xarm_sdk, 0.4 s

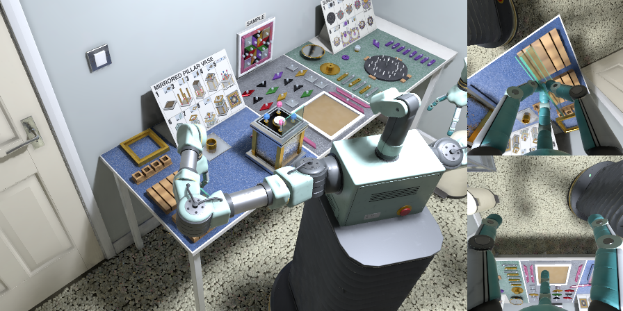R 303 -450 255, 0 0 -100, 0 100 0, 142, tips 0 -82 147, 71 41 147, -71 41 147. L 233 538 183, 1 0 -100, -50 86 0, 1, tips 0 9 146, 6 -5 146, -6 -5 145. Base. Camera -705 610 1329, 67 -15 -73, -21 -98 1
right.set_servo_cartesian([303.0, -450.4, 255.0, -179.9, -0.1, 180.0])
right.set_gripper_position(850)
right.move_thumb(0.0, -81.9, 146.7)
right.move_index(70.7, 40.8, 146.7)
right.move_middle(-70.7, 40.8, 146.7)
left.set_servo_cartesian([233.0, 538.2, 183.1, -179.9, 0.6, -149.7])
left.set_gripper_position(3)
left.move_thumb(0.0, 9.3, 146.5)
left.move_index(5.8, -4.7, 146.2)
left.move_middle(-6.5, -4.8, 145.5)
base.move(0.0, 0.0, 0.0)

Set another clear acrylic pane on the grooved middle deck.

right.set_servo_cartesian([303.8, -450.6, 254.7, -180.0, -0.1, 180.0])
right.move_thumb(0.0, -81.8, 146.7)
right.move_middle(-70.7, 40.8, 146.8)
left.set_servo_cartesian([293.0, 450.5, 246.5, -180.2, 0.1, -149.1])
left.set_gripper_position(2)
left.move_thumb(0.0, -2.0, 141.0)
left.move_index(-6.1, 4.0, 138.1)
left.move_middle(3.3, 2.9, 139.2)
base.move(0.0, -0.1, 0.0)
